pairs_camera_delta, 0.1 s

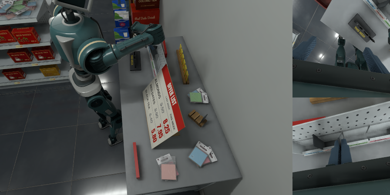R 47 -368 1257, 53 41 74, 14 82 -56, 3. L -161 -643 1187, 0 57 82, 54 69 -48, 110. Base. Camera 993, 0 -57 -82

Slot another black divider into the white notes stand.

R: position x=+2 y=+0 z=+0 rotation rx=+0.0 ry=-0.6 rz=+0.5 grip=-3
